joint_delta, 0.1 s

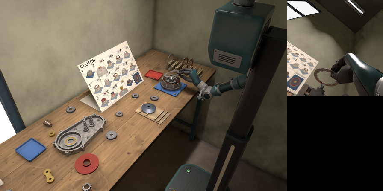R joints -25 16 -5 73 14 73 2, 363 -240 125, 99 5 -12, 11 1 99, 0, tips 15 40 125, 23 52 126, 7 52 126, -10 43 56, -22 42 51. Torso joints 900. Base. Camera -135 881 861, 45 -65 -61, -81 -58 2

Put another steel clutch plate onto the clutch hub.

R503500500495500501501500t502515495i498492497m499492496r500500500l501500500
